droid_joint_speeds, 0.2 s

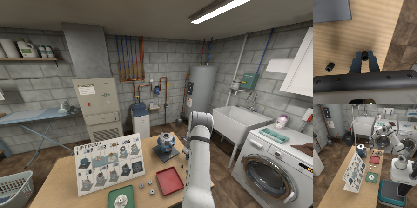R joints 35 48 96 0 36 -50, 528 -332 20, 1 0 -100, 24 -97 0, 15. Torso joints 592. Base. Camera 12 121 780, 87 -29 -39, -32 -95 0

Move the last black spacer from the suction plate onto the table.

[0.00, 0.04, -0.02, 0.00, -0.02, 0.00, 1.00, 0.000, 0.000, 0.000, 0.00]
